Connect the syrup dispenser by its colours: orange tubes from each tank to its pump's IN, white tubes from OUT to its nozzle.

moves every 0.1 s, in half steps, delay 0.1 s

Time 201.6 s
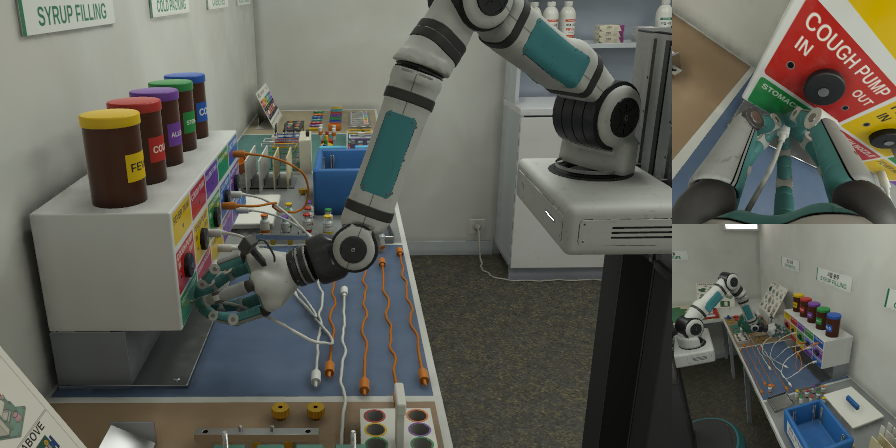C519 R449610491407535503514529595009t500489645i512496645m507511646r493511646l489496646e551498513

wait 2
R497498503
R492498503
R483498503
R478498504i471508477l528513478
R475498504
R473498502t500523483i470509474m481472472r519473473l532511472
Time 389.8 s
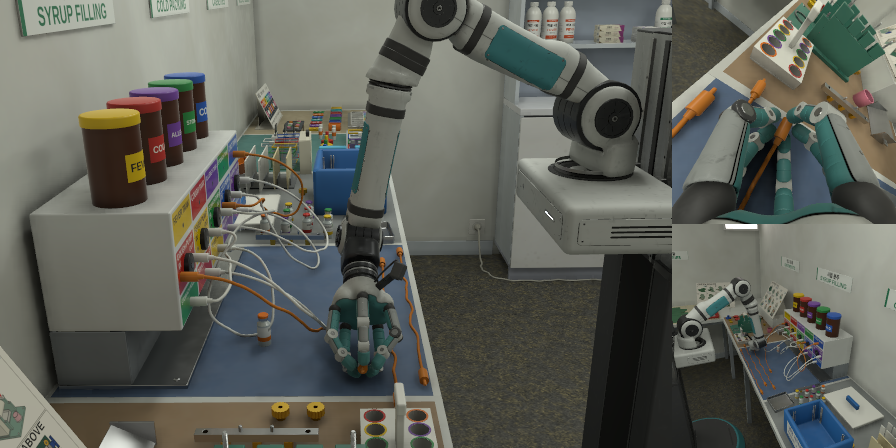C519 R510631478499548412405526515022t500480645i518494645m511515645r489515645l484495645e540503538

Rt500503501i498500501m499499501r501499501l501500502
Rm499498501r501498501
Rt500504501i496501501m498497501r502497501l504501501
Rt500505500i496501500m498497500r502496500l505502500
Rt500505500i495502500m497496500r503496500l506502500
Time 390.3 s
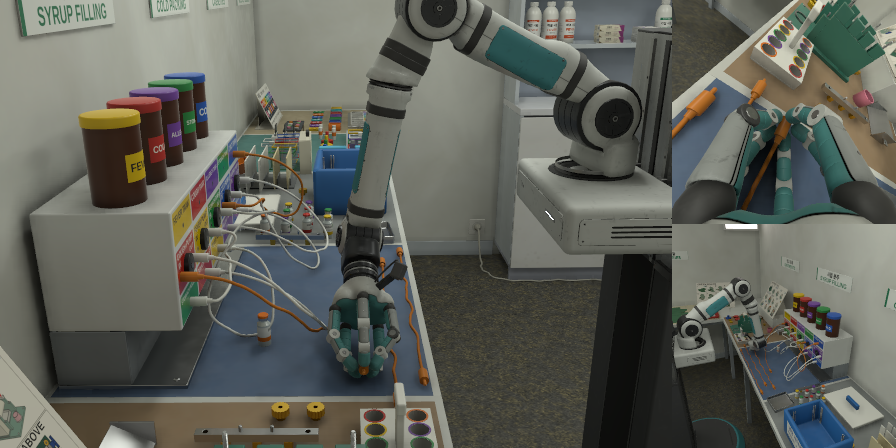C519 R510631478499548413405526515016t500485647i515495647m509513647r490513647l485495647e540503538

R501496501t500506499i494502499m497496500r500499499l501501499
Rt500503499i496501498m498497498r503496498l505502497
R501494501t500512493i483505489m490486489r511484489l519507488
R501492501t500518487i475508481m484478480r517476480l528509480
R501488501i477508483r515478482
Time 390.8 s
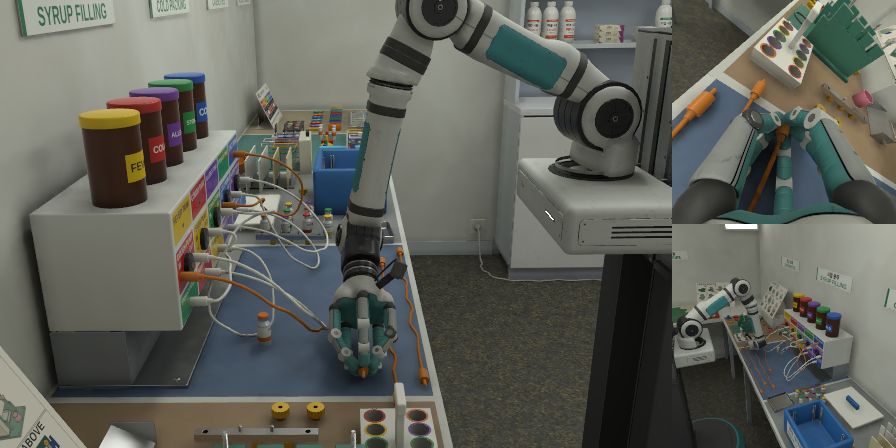C519 R510630478499549413405527515010t500488646i512496646m508511646r493511646l488496646e540503538

R501482501m485480482l524509482
R501476501t500517489l524509483
R503468503
R503470503
R501482501
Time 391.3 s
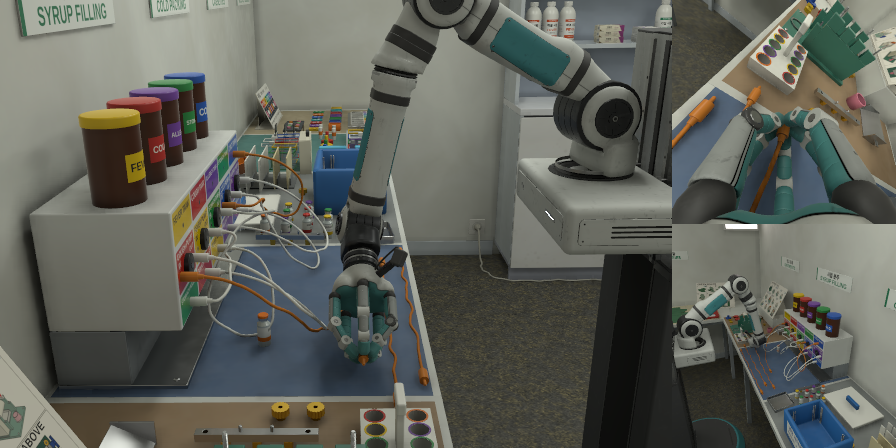C519 R510625478499549413405526515009t500488646i512496646m508511646r493511646l489496646e543499538

hold
R501498501
hold
R504490496499498501500
R504468481497494506500
R503440465498490511500
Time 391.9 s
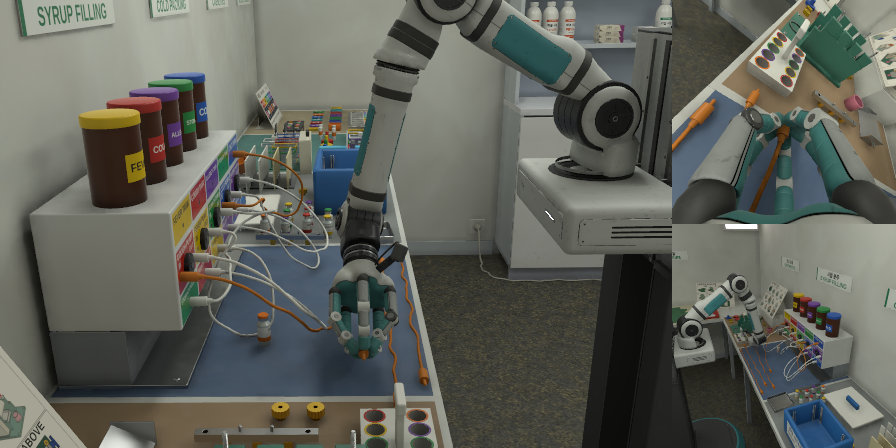C519 R510622477500548412404526514009t500488646i512496646m508511646r493511646l489496646e545495537

R502414450496488519500i478507484r513479483l523510483
R505398442497488521500
R503392443501490517500
R501394449509498508500
R500400459521512495500
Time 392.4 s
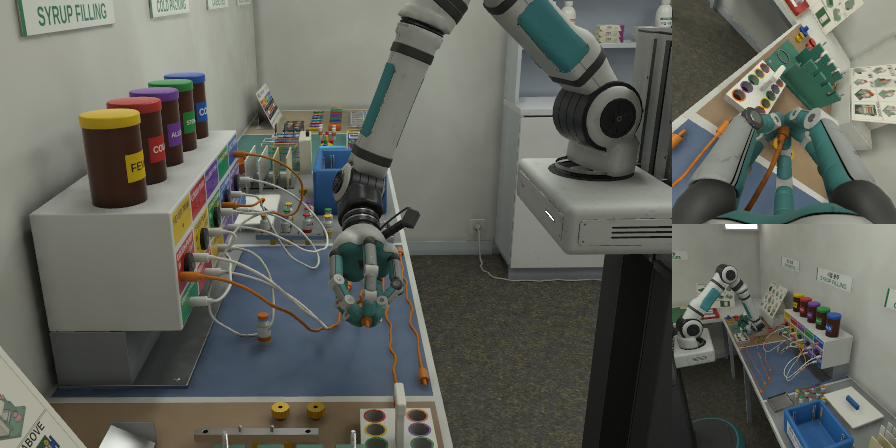C519 R510598463501548412401511505009t500488646i511496646m508511646r493511646l489496646e563479533

R499406466529528486500
R493412478529540486500t500518488i477508482m484478480r514477481l525511481
R488420486524546489500t500521485i472509478m482475476r517473477l529512477
R477434501517552491500t500519487i475508481m483477479r515476480l526511480
R468450514510556493500t500518488i477508483m484478480r514477481l524511481
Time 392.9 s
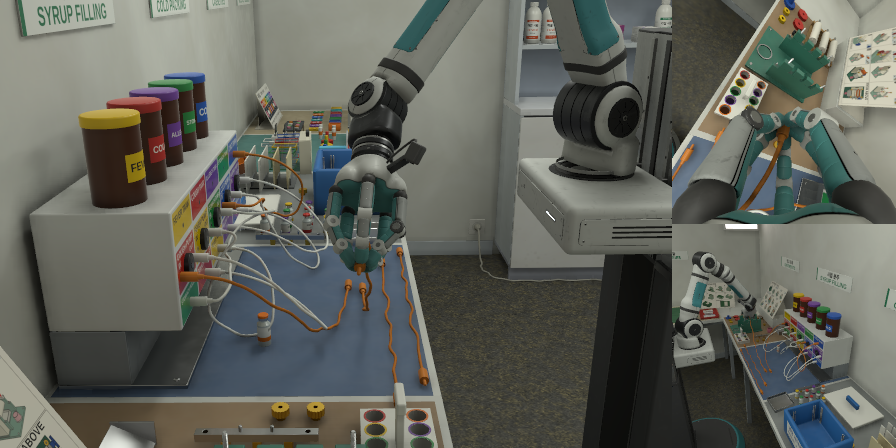C519 R507575456482568429409516539009t500489646i511496645m508510646r493511646l489496646e589465535

R461462524505560494500t500517489i479507485m485480482r513478483l523510483
R452474534504564504500t500519487i476508482m483477479r515476480l526511480
R448484542506562514500t500521485i473509478m482475475r517473476l529512477
R462492533506544517500t500523483i470510475m480472472r518471473l531513473
R478500524509524514500
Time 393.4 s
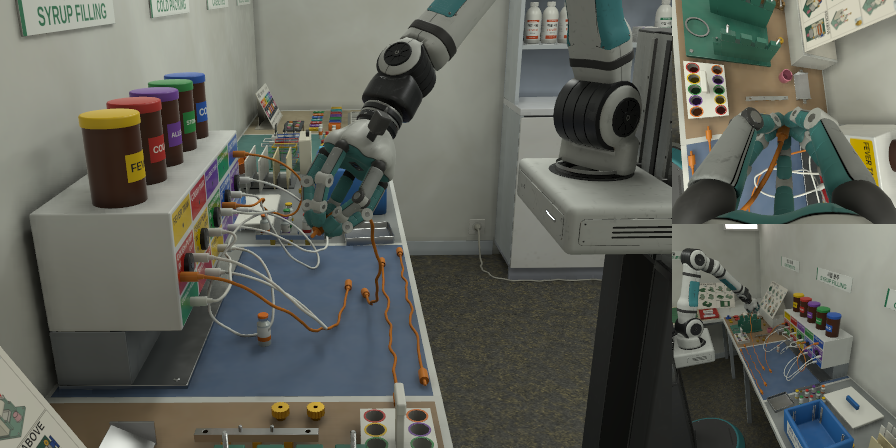C519 R495568464449570450440512579009t500489646i511496645m508510646r493511646l489496646e597463537

R487506520509512511500t500521485i474509479m482475476r516474477l528512477
R488502516508510512500t500516489i479507485m485480482r513478483l522510484
R488500513506510514500
R488502513506510514500
R485502516508510512500
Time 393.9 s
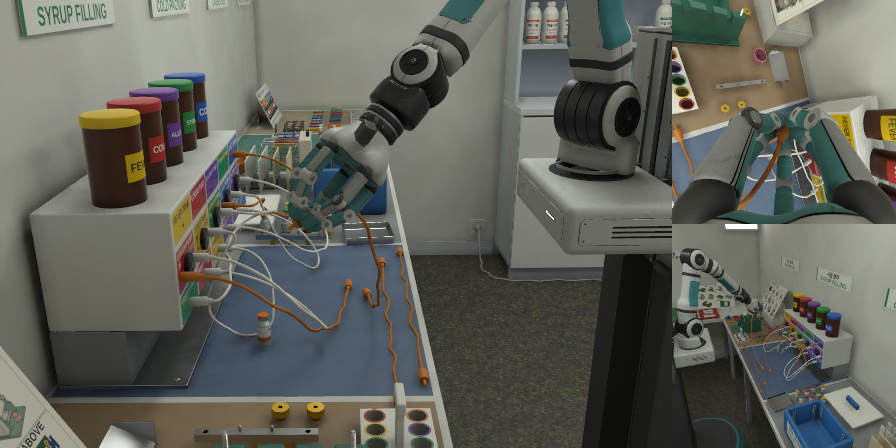C519 R489568469433566465453498588009t500488646i511496645m508510646r493511646l489496646e596463535

R478504524502520513500
R466508534489538515500
R454512541478550518500t500518488i477508483m484478480r514477481l524511482
R445512545470552521500t500520486i475509480m482476477r516474478l527512479
R440514548464550524500t500523484i472510477m481473473r517472474l530513475
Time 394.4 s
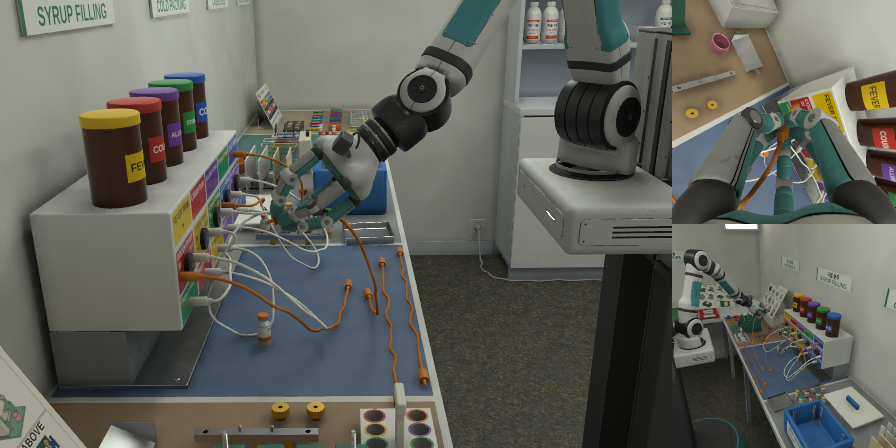C519 R479570477417554484482502598009t500488646i511496645m508510646r493511646l489496646e589466530

R438516546463544523500t500524483i470510476m480472472r518471473l531513474
R437520542467536521500
R436520536478526515500t500523483
R435522532490516507500
R446518523497510503500t500521486i474509480m482475476r516474477l527513478
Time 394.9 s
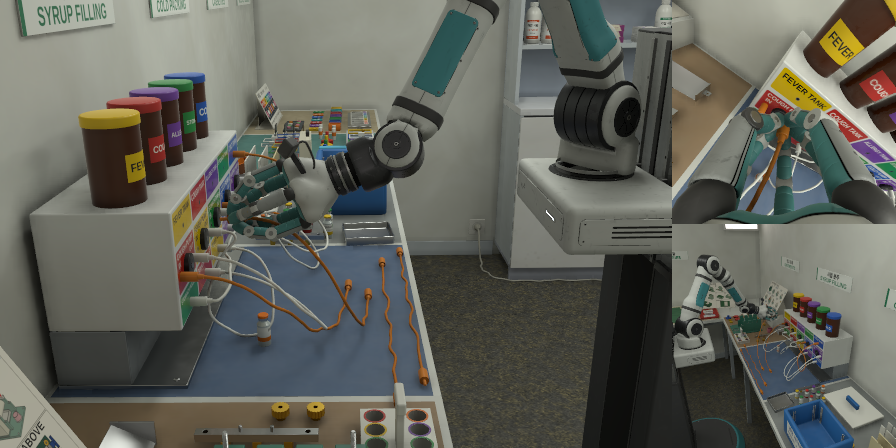C519 R461575489407536501512528595009t500489645i511496645m507510645r493511646l489496646e573475523

R460514517500506503500t500518488i477508483m483478479r514476480l524512481
R478508509t500520486i475508481m482476477r515474478l527512479
R493502505500502500500t500517490i479507486m485479482r513478483l522511484
hold
Rt500517489i479507485
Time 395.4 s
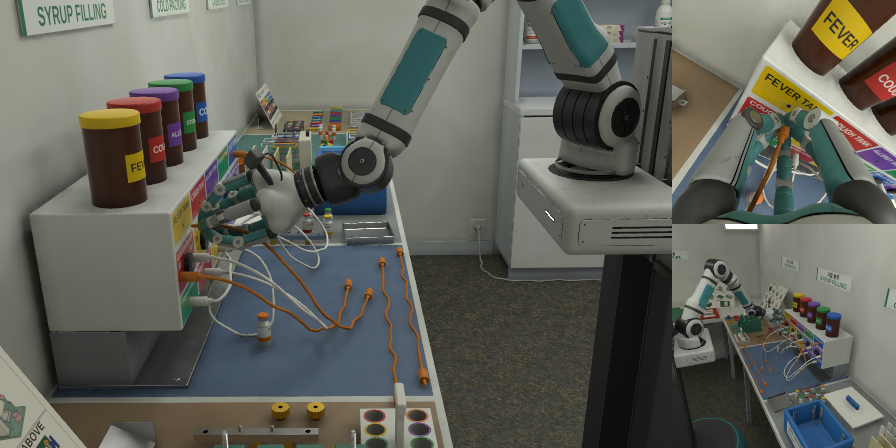C519 R453578491407535505516529594009t500488646i511496646m508510646r492511646l488496646e569478521

hold
hold
hold
R500498503500498500500
R497496503499496499500
R494496503500494497500
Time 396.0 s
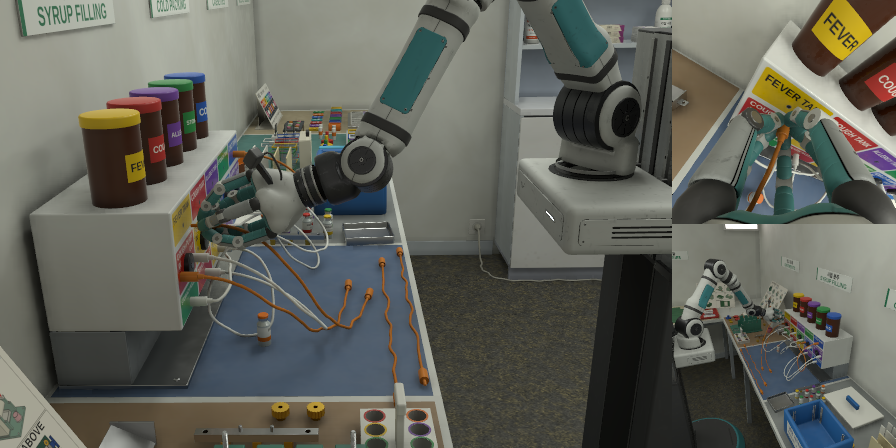C519 R452578491407536504515529595009t500488646i511496646m508510646r492511646l488496646e569478522

R492496503
R490498502500498500500
R490498502
R492498503
R492498503
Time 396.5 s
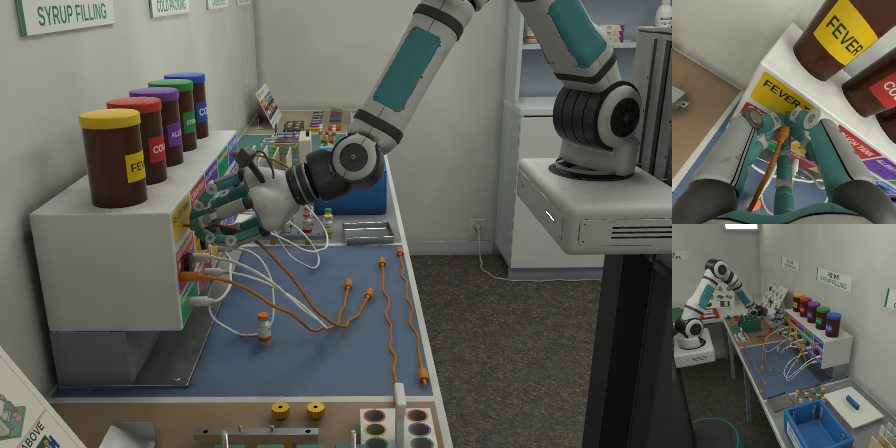C519 R449578491407536502513528595009t500488646i511496646m508510646r492511646l488496646e568479523

R492498503t500518488i478508484m483478480r513476481l524512483
R489498503t500521485i475508480m482476476r515474477l527513479
R489500503t500523483i472509477m480473472r517472474l530513475
R503498503t500524482i471509476m480472471r518471472l531514473
Rl531514474
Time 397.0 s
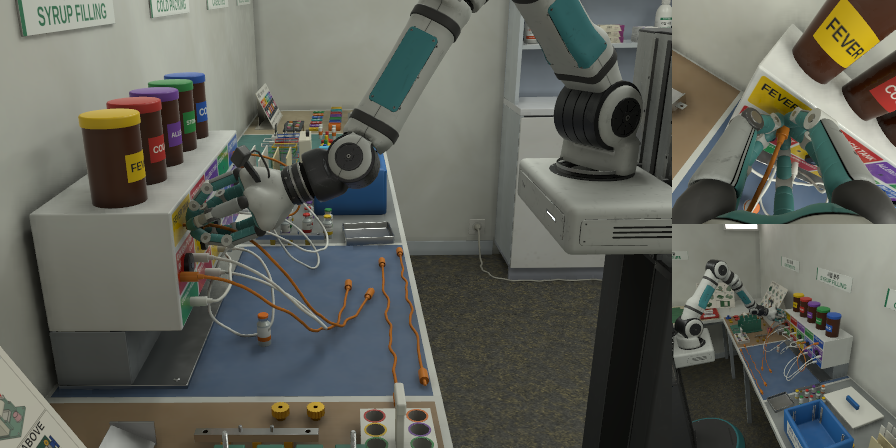C519 R448578491407536502513528595009t500489646i511496645m507510645r492511646l488496646e567479523

hold
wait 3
R497500503
R489500503
R483500503
R478500504
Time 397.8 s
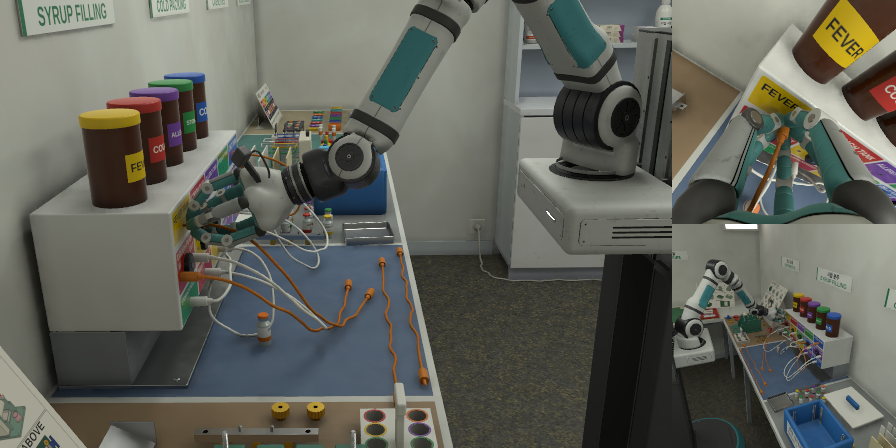C519 R448578491407536502513528595009t500489645i511497645m507510645r492511646l488496646e567479523

R473500502
R470500503t500523483i470510474m481473474r520472473l533511472
R470500503
hold
hold
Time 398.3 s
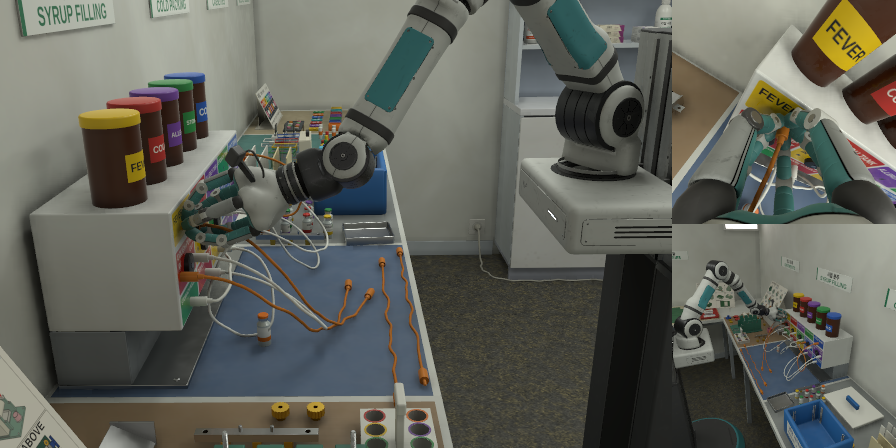C519 R446578491407536502513528595009t500489645i510497645m506511645r492511646l488496646e565480522

R480500504t500521485i471509477m483474476r520473475l532511474
R492500503t500511493i485505490m491486490r510486489l517506489
R503500503t500500499i499500500m499500500r500499500l501500500
R506500503t500500499i500500499m500501500r499500500l499500500
R509498502t500500499i500500499r499500500
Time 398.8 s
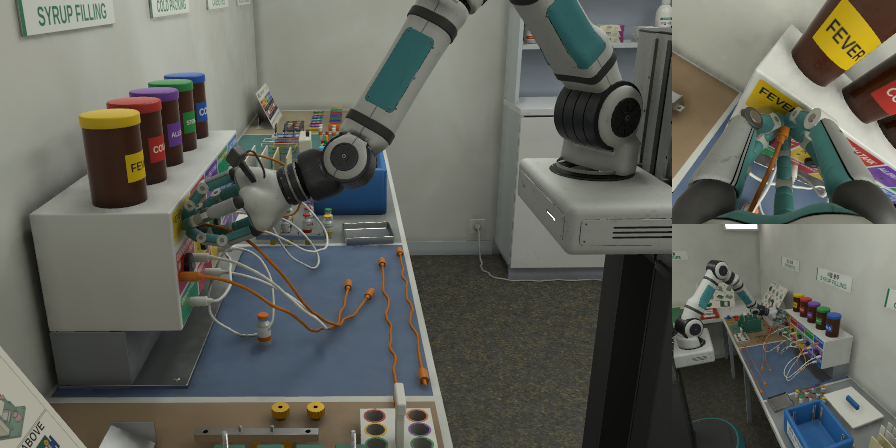C519 R447578492407536502513528595012t500487646i512496646m507512646r491512646l487495647e566480523

R511498502t500500499i500500499m500500499r500500499l500501499
R518496501t500500499i500500499m500501499r500501499l499500499
R528492502t500496500i504499499m503504499r497504499l495499499
R535488503t500489501i510497500m506508500r494508500l489497499
R538480503t500490501i509497501m506507501
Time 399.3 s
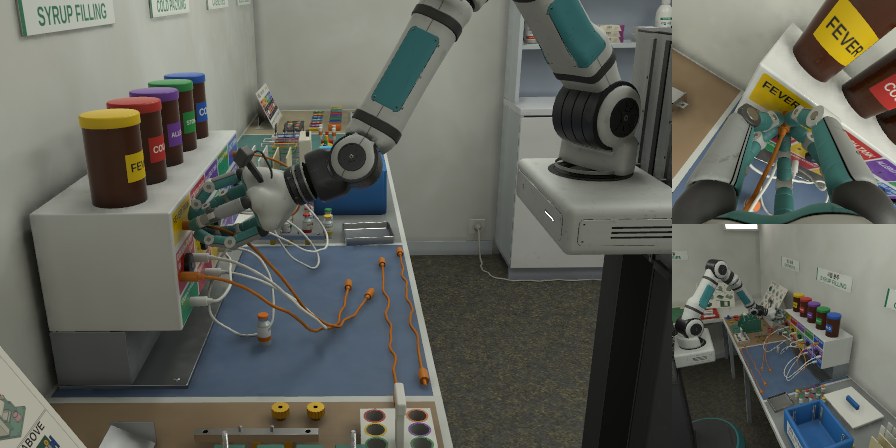C519 R451577491407536502513528595018t500484645i515495644m509514645r490515646l484494646e569477523

R537476501t500494501i507498502m504504502r497504501l494499501
R524482500m502501501
Rl500500501
hold
hold
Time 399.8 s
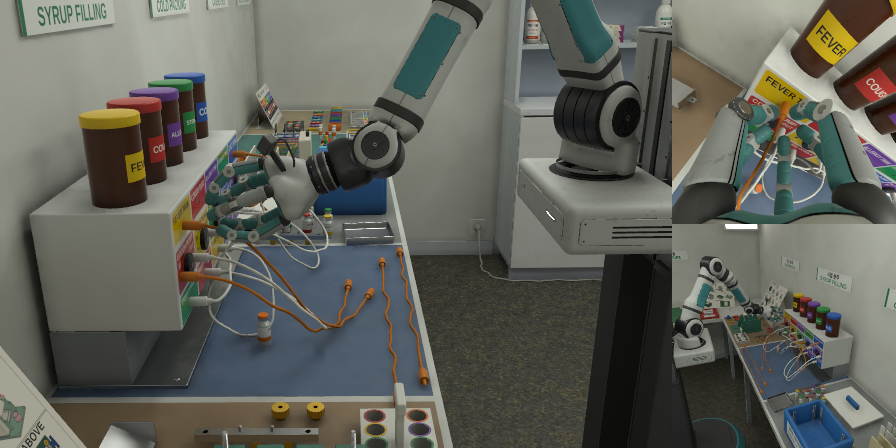C519 R457574491407536502513528595033t500476646i523493646m514520646r485520647l476492647e574474524

R530490512501498499500
R557484520507494495500
R572482534534478493500
R574490544563460490500
R568498550579450488500
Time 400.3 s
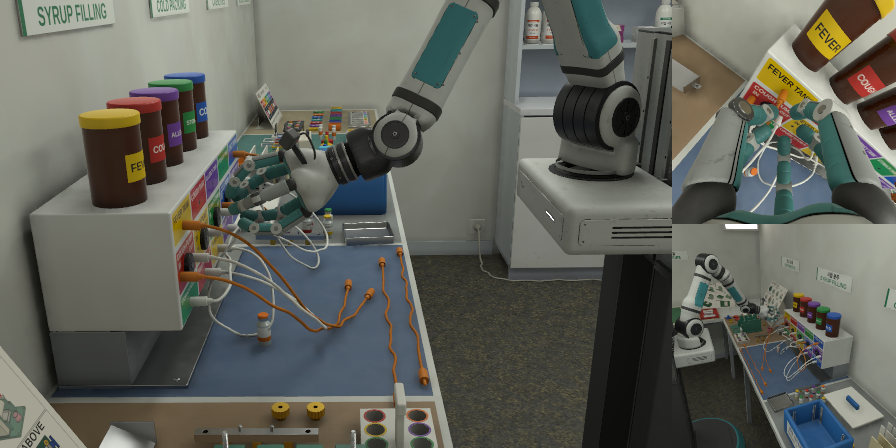C519 R469572496408540498502511599033t500476646i523493646m514520646r485520647l477492647e585467531

R559504551583446490500
R549510553585446491500
R543514553583446492500
R538516554583444492500
R535516554582442494500
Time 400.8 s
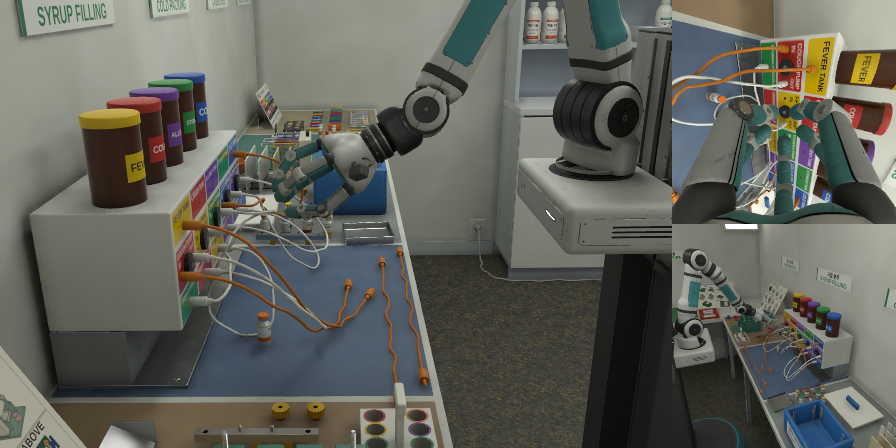C519 R484575509416554490455442568033t500476646i523493646m514520646r485520647l477492647e597462541

R533518555580440493500
R530518553573442491500
R521512536546462491500
R512506522519484491500
R509504514507496490500
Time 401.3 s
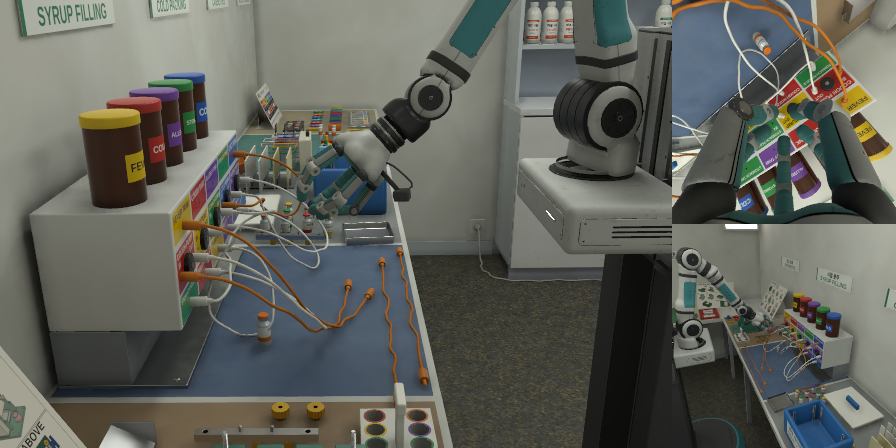C519 R491579521425565489434425501033t500476646i523493646m514520646r485520647l477492647e602461545

R506502514504498490500
R506502514502498491500
R508504515502498491500
R508504515504496490500
R508504512504496490500
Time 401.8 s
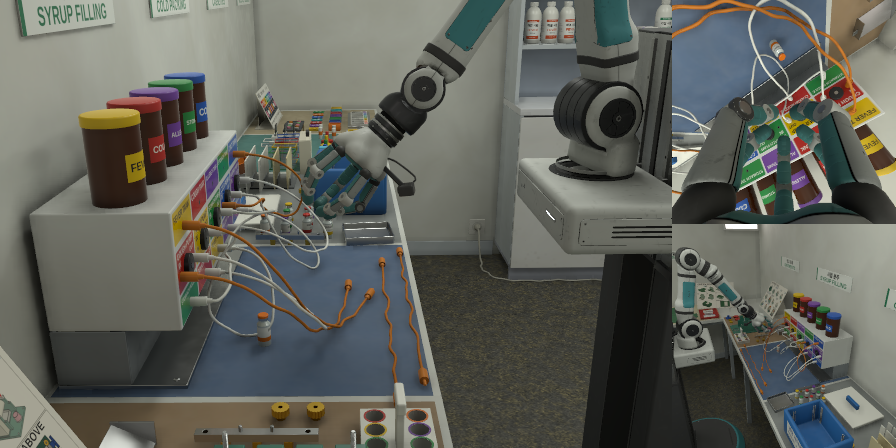C519 R493581524432572489428431495033t500476646i523493646m514520646r485520647l477492647e604461546

R507504510501496490500
R508504512501496490500
R508504521505496488500
R512506525508494486500
R514508524509490481500
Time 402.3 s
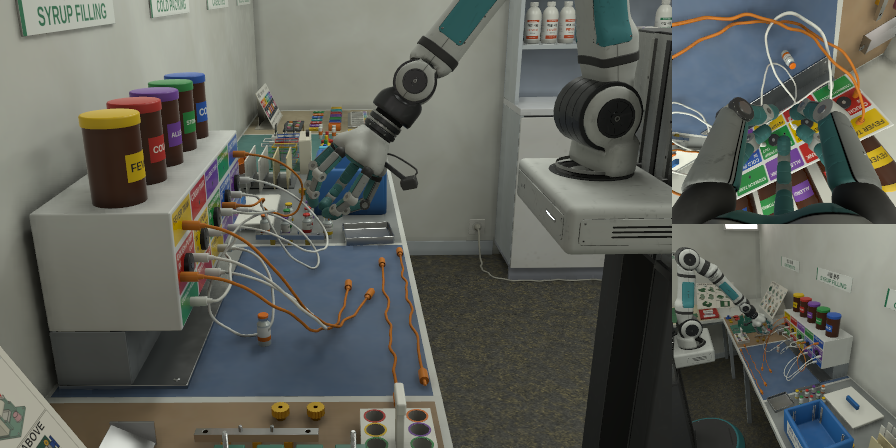C519 R495582528441580489421440489033t500476646i523493646m514520646r485520647l477492647e604461547

R515510525509488481500
R515508525506488481500
R518510528512480481500
R524516539530452482500
R530524547543426483500
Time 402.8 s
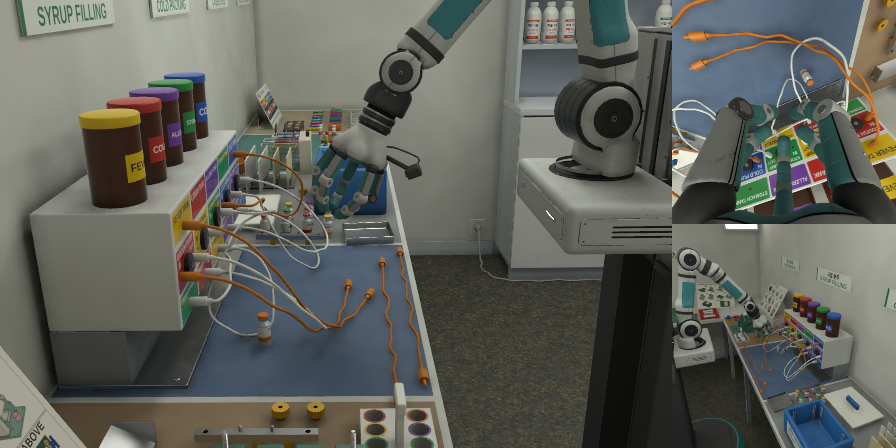C519 R500586534458590490415457469033t500476646i523493646m514520646r485520647l477492647e602461547

R536528552545414481500
R538532554542412479500
R539542555536416476500
R539558555527432471500
R533582550514468470500
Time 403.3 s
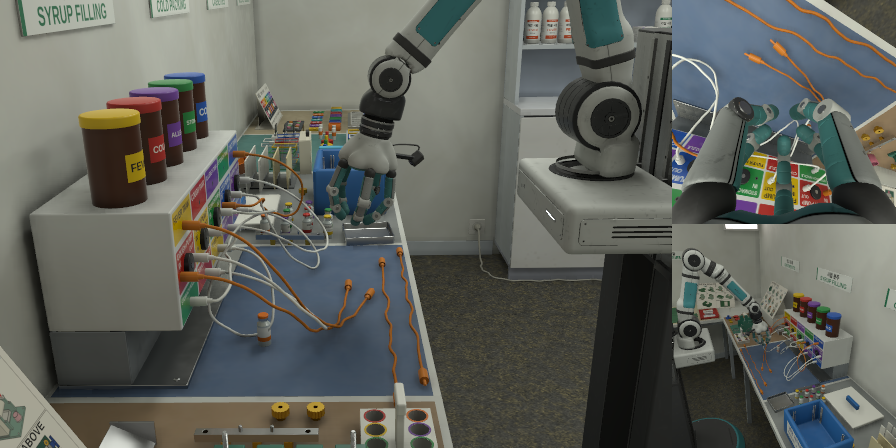C519 R511596549481598501462494408033t500476646i523493646m514520646r485520647l477492647e593463549

R524596539505498472500
R514582521501506479500
R506556508501502487500
R504526501500500494500
hold
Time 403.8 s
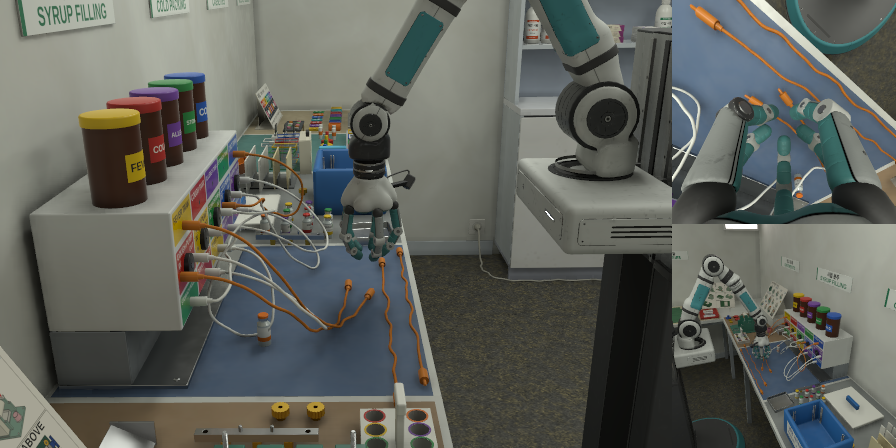C519 R515616555501600504468504405033t500476646i523493646m514520646r485520647l477492647e574471550

hold
hold
hold
hold
hold
R501534499
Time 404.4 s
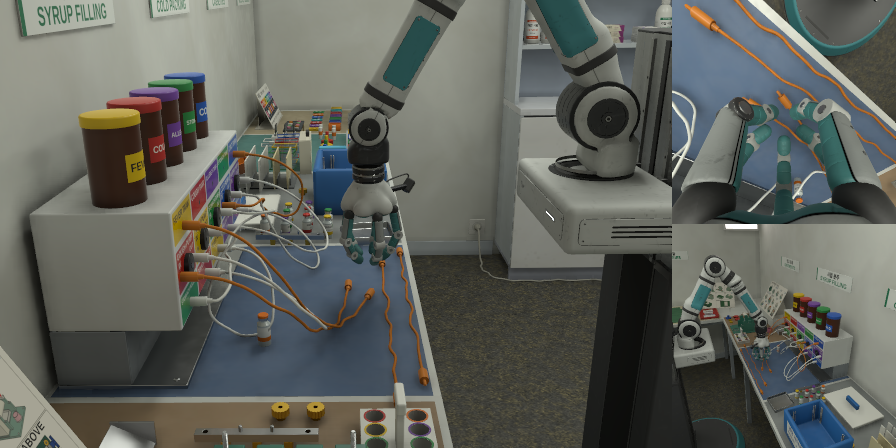C519 R515616555501600504468504405033t500476646i523493646m514520646r485520647l477492647e574470550

R498570496
R499580499
R501568501
R503546503
R503526503
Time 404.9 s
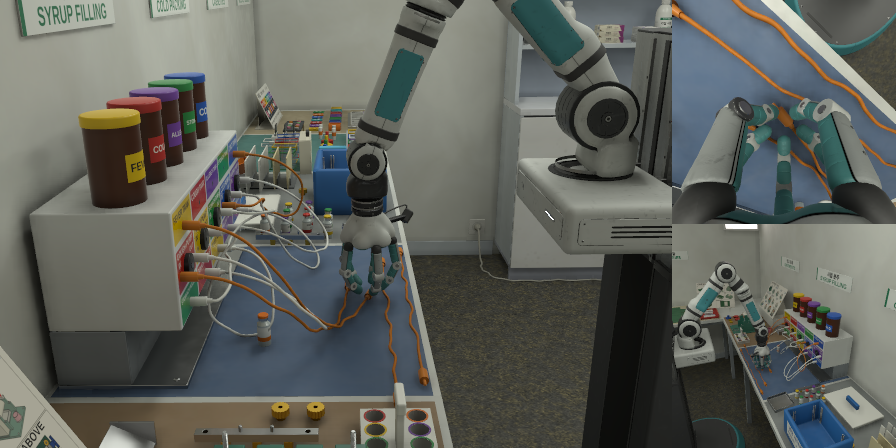C519 R515633555502600504468504405033t500476646i523493646m514520646r485520647l477492647e561479551

R501514501
R501508501
Rt500499500
hold
R503500500499500501500t500501500i499500500m499499500r501499500l502501500
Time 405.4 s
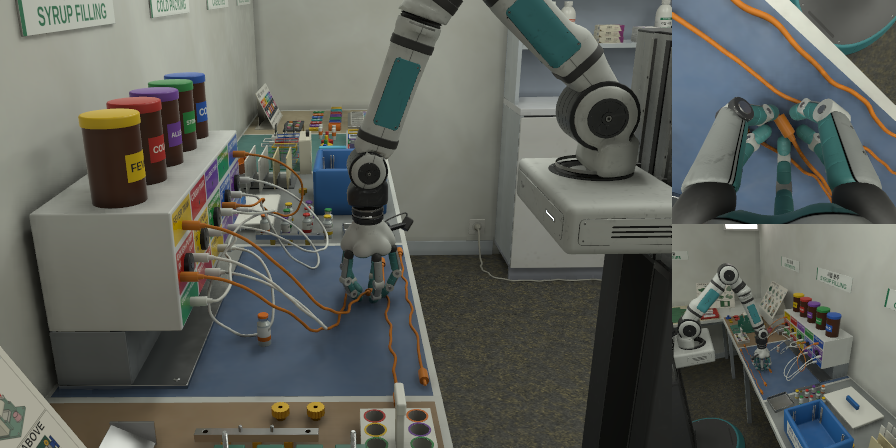C519 R515636555501600504468504405033t500476646i523493646m514520646r486520647l477492647e558481551

Rt500501500i498500499m499498499r501498499l503501499
R503500503t500502499i496501498m498497498r502497498l504501498
Ri497501499m498498499
Rm498498499l502501499
Rt500501500m499499500r501499500
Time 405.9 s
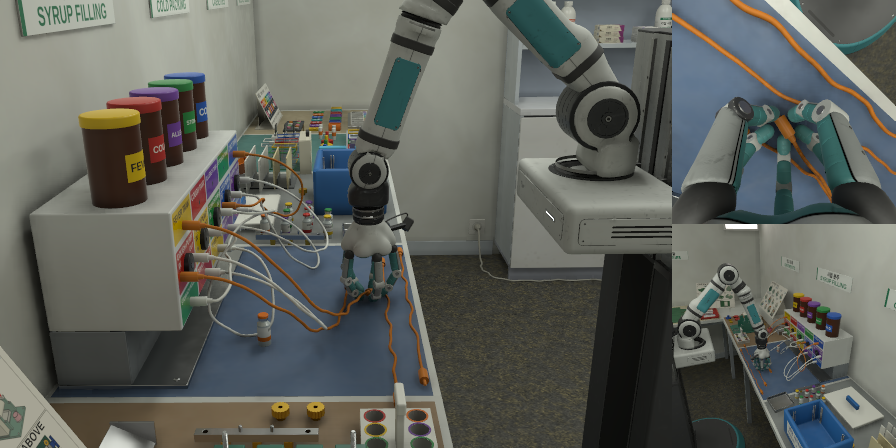C519 R515636555501600503468503405028t500477645i520494645m512517645r487517645l480493645e558481551

hold
R501500501
R501500501501500499500
R501496499513500495500
R501492496525500491500
R500490494531500490500i499500500
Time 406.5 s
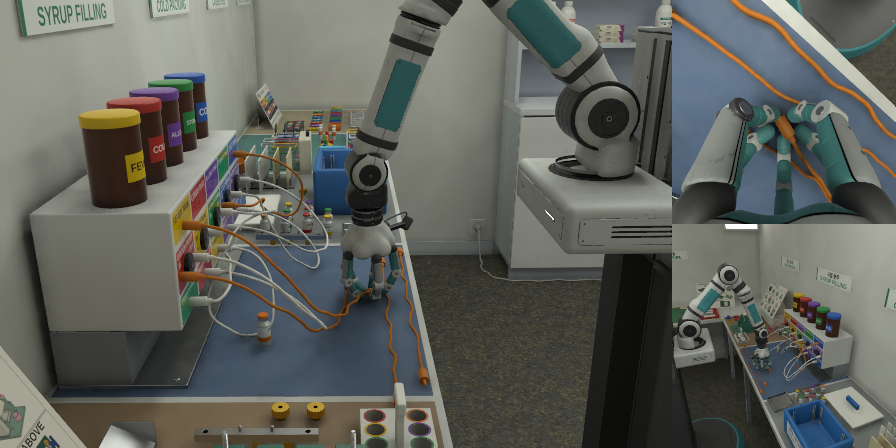C519 R515635555505599513468514406027t500478645i520494645m512517645r488517645l481494645e557482548

R498488496534500490500
R500490497534498490500
R498490496534496490500
R497492494532494492500l501500500
R498492493531492490500t500501500
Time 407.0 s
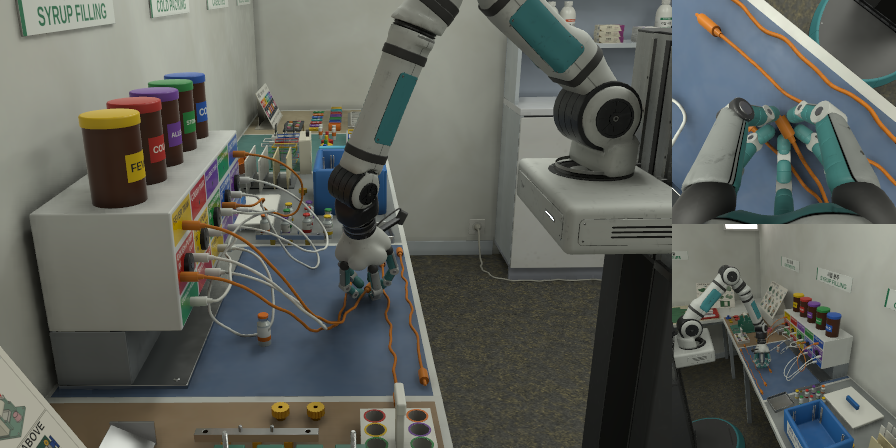C519 R515633554512591540472542413027t500478645i519494645m512517645r488517645l481494645e554485539

R500494494531488490500
R500494494532488492500
R500496494534488493500m499498500r501499500
R501496493534488493500
R501496493534488493500t500501500
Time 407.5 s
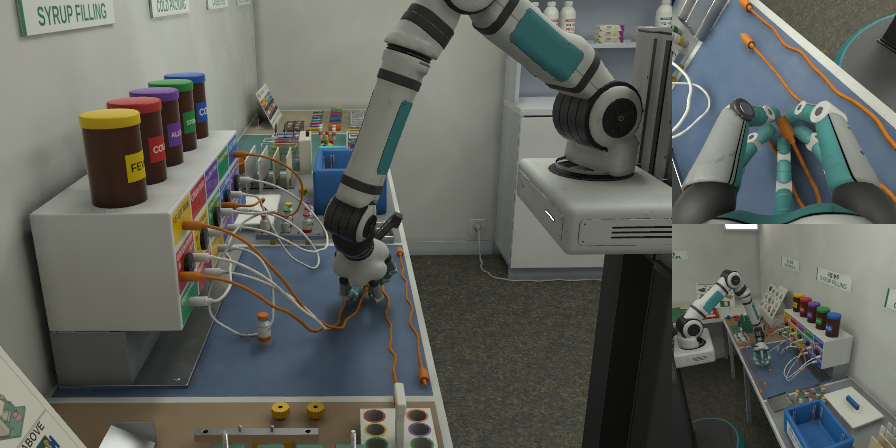C519 R514631553513571569486570430025t500478646i519494645m512516646r488516645l482494645e549495525

R501496493534488496500i499500500
R501496493534488496500t500501500l501500500
R501498493534488496500r501499500
R501498493532488497500t500501500
R501498493531490499500i499501500
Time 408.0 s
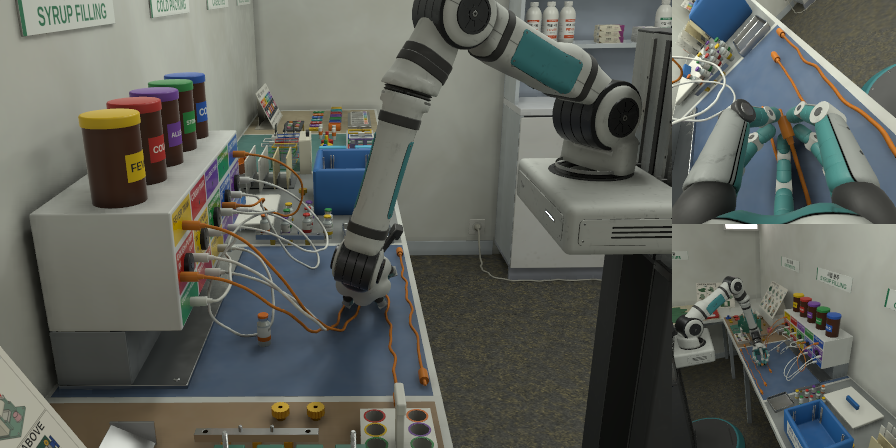C519 R514630551507546589496589455023t500480646i518494645m511515645r489515645l482494645e545507513

R501498496520494499500t500499501i502500501m500501501r499501501l498500502
Rt500502501i498501501m498498501r501499501l501501502
Rt500503501r501498501l502501501
Rt500505500m497496500r502497500l505501500
R501498501t500505500i496501500m497496500r503496500l505501500
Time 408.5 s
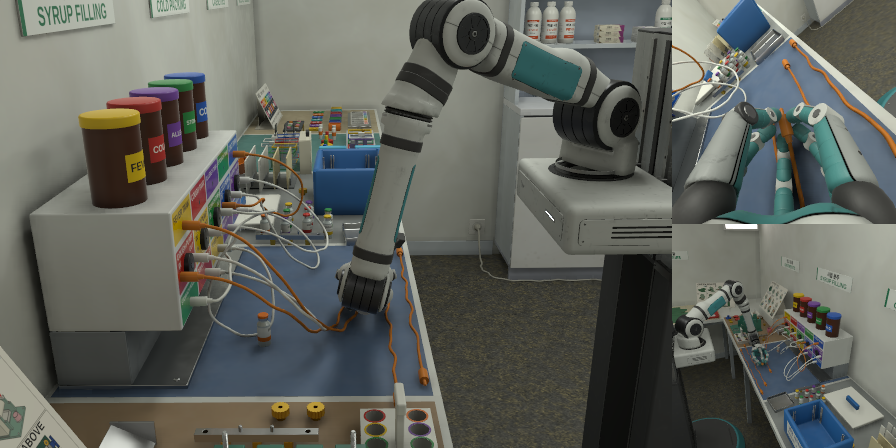C519 R514629550505538593498593462019t500482647i516495646m510514647r489514647l484495647e544511510

Rt500505500i496501500m497496500r503496500l505501500
R501496501t500505500i496501500m500500499r500501500l505502500
Rt500500499i495502500r500501499l505502499
R501494501t500505497i494502497m495493496r505493496l507502496
R501494501t500513492i483505488m487483488r513483488l518505487
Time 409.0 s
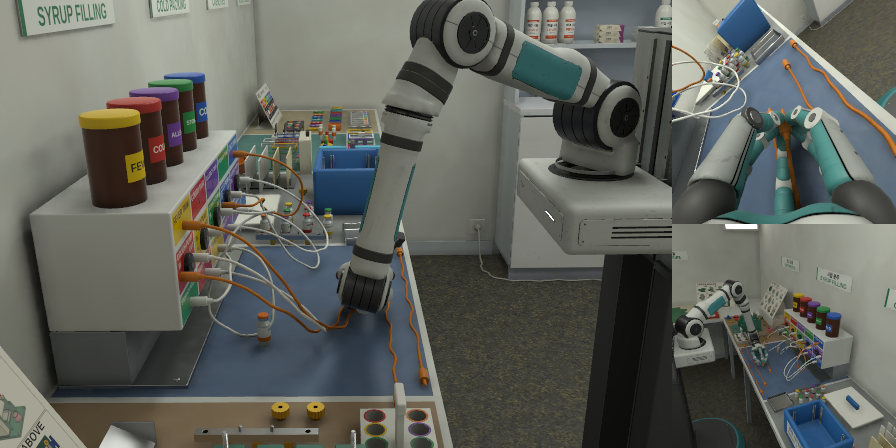C519 R513629550505538593498593462014t500487646i513496647m510513646r490513646l488496647e545511511

R501490501t500521486i472509477m481474478r519474478l529509476
R501482501t500523483i468511472m478471472r521472473l533511471
R501474501r520473474
R501468501t500522484m479473473l532511472
R503472503
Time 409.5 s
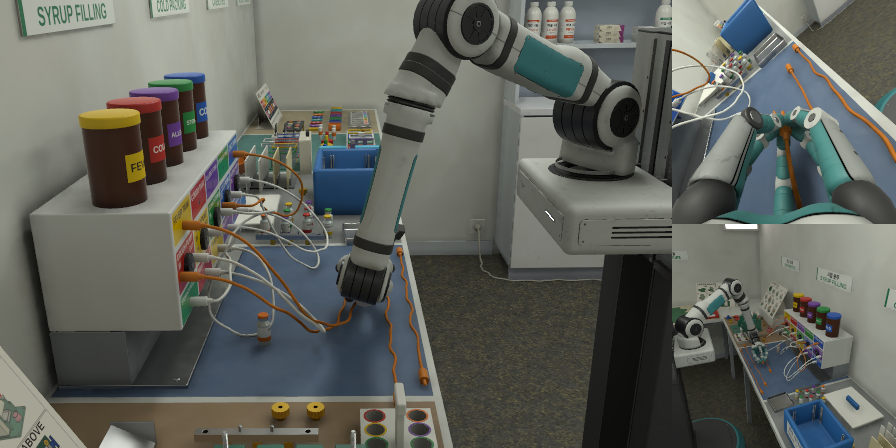C519 R513624550505538592498593462008t500489645i512496646m508510646r492510645l490496646e546507512

R503484503i469510474
hold
hold
hold
R501498501
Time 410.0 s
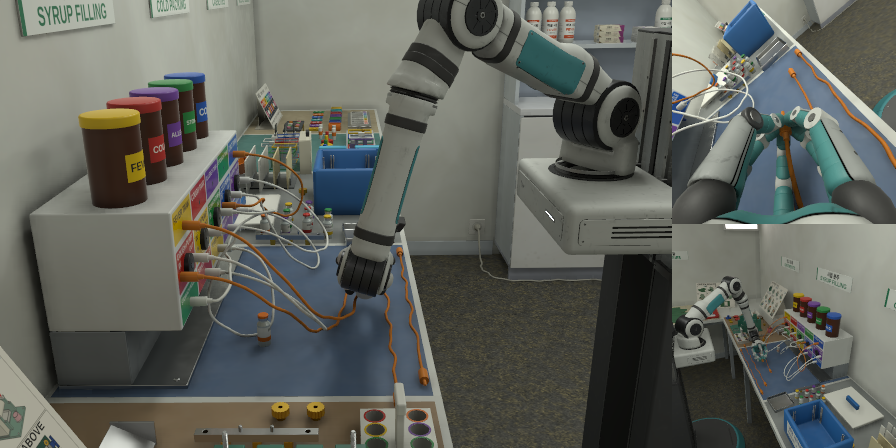C519 R514622550505538593498593462008t500489645i512496646m508510646r492510645l489496646e547505512

hold
hold
hold
hold
hold
R494472495497498506500m478473472l531511473
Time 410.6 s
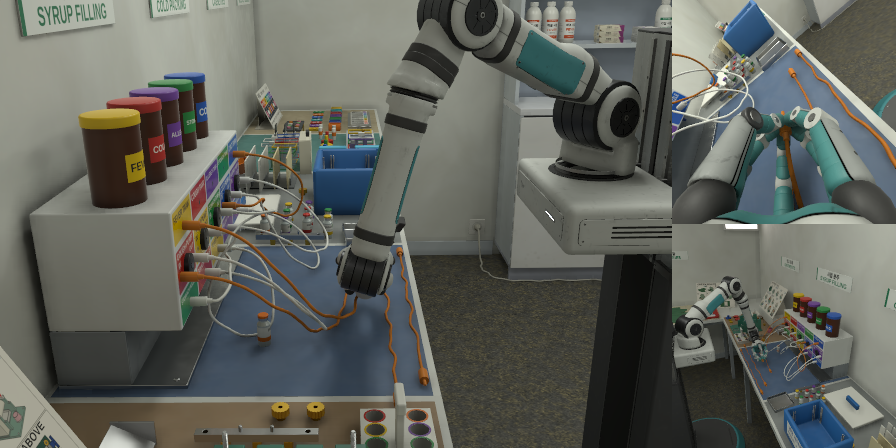C519 R513622550505538593498593462008t500489645i512496646m508510646r492510645l489496646e547505512

R488444486492498509500
R485428481473496505500
R481428480455492496500
R481434482443486491500
R481444482436478490500
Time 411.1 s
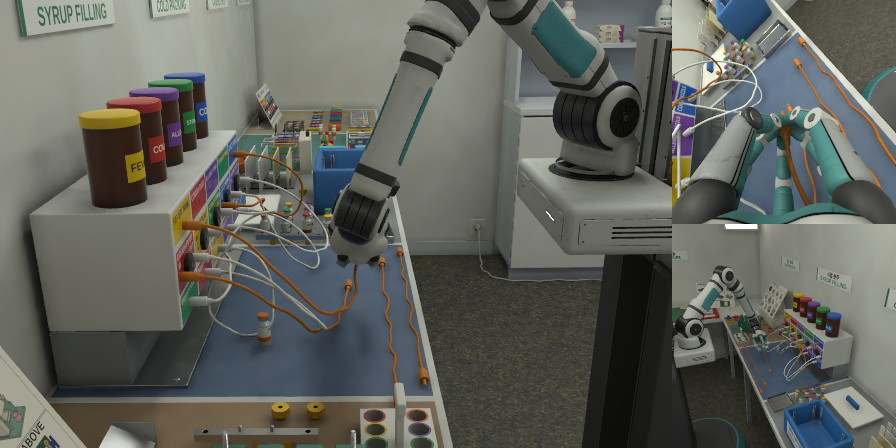C519 R508606545499564577501577436008t500489645i512496646m508510646r492510645l489496646e562483522

R481446480435468494500
R479448475435460500500
R476454473444452508500
R475462471453450516500i470510475r521474474
R478470468460448520500
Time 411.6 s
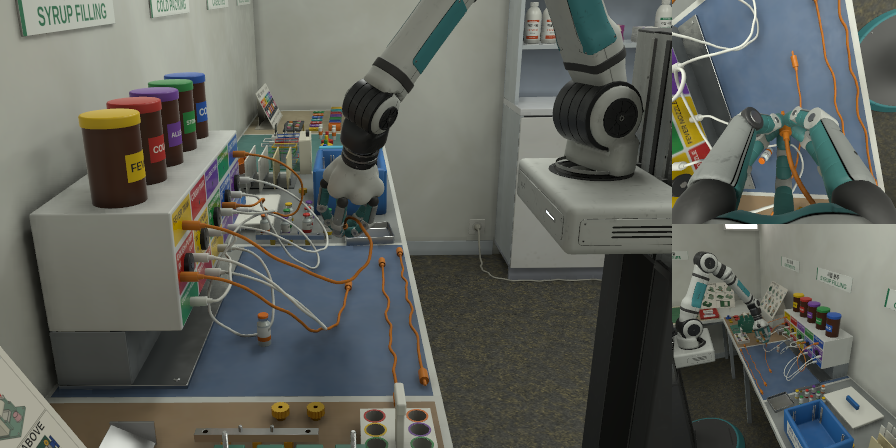C519 R501595536476593528531535411008t500489645i512496646m508510646r492510645l489496646e586465540

R475474466469450528500
R470478464473452535500
R467482464476462538500
R468488467476478538500
R468494470477488536500
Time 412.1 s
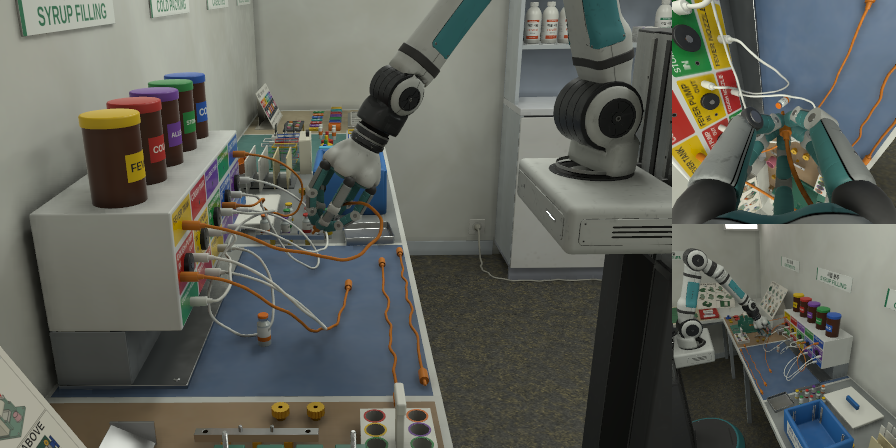C519 R492589525444582491554528420008t500489645i512496646m508510646r492510645l489496646e595463544

R462498468483484539500
R449502467495474547500
R444510470511470553500
R442516474525472556500
R441518475535476557500m477472471r521474473
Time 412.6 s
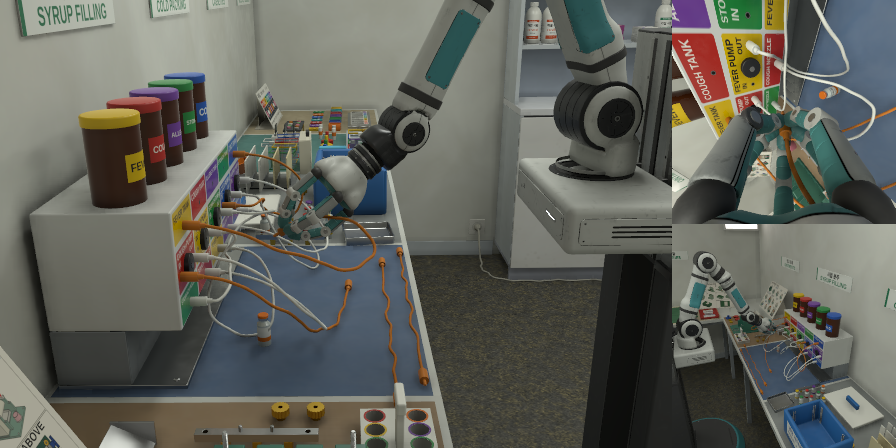C519 R479589517421556476554548431008t500489645i512496646m508510646r492510645l489496646e584466543

R438520478543482556500
R436520481543488551500
R434520486527496536500
R437518488511500521500
R450512492502500510500i471511476
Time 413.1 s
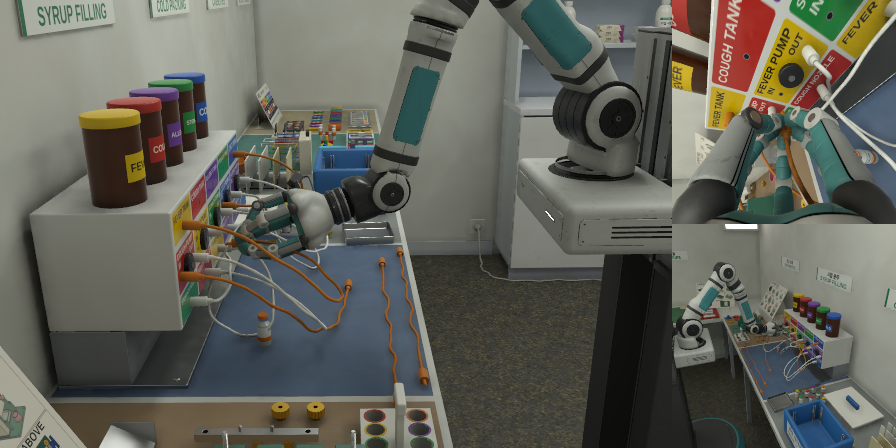C519 R459594512405526480532585459008t500489645i512496646m508510646r492510645l489496646e557484534

R467508497499500504500
R486502501
hold
hold
hold
hold
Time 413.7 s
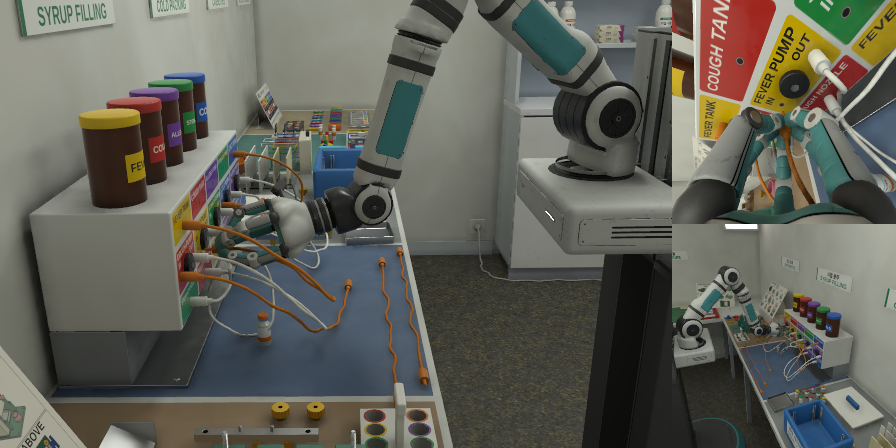C519 R454595511405524480530586459008t500489645i512496646m508510646r492510645l489496646e554487534

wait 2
R500498503
R497498503500504500500
R494498503500506503500
R490498502
R489498503500502500500
R492498503i471510477m477472470r521473473l530511474
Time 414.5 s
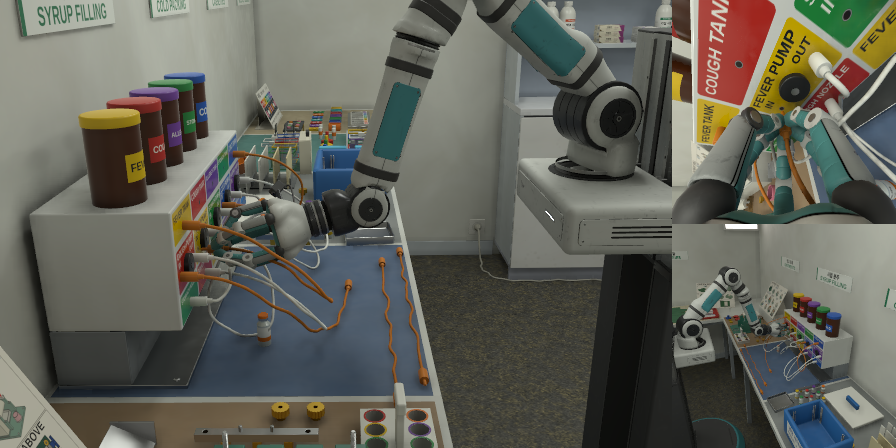C519 R451595512404523483528586458008t500489645i512496646m508510646r492510645l489496646e553488533

R493498502
R492498503
R490498502
R489498500
R501498501
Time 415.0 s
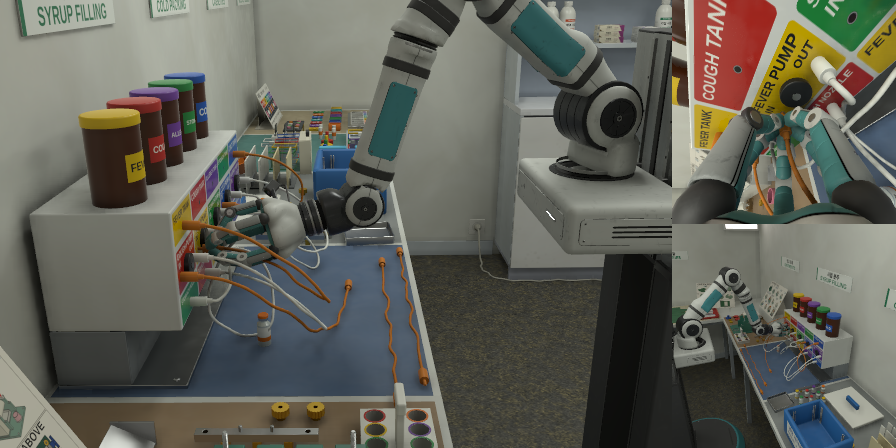C519 R450595511404523483528586458008t500490645i512496646m508510646r492510645l489496646e552488533

hold
hold
hold
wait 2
R493498502
R487498502
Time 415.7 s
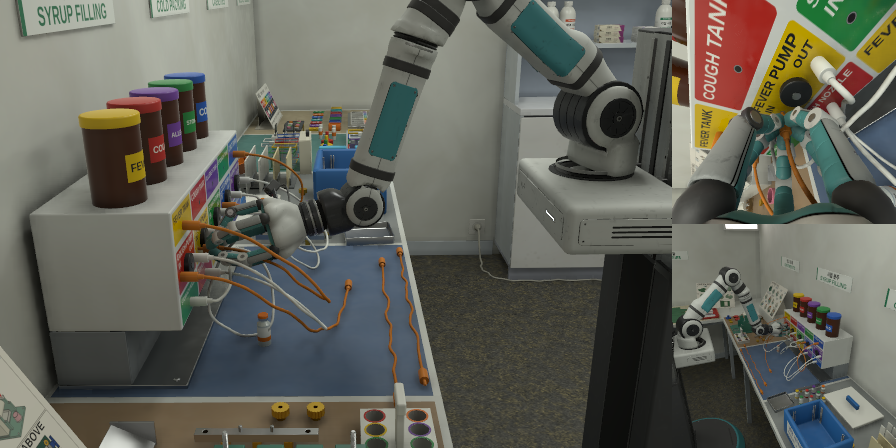C519 R450595512404523483528586458008t500490645i512496646m508510646r492510645l489496646e552488533

R483498503m476472469r521473472l530511475
R480500504
R479498502
R473498502i469510474m479472473r520473474l532510473
R469498501
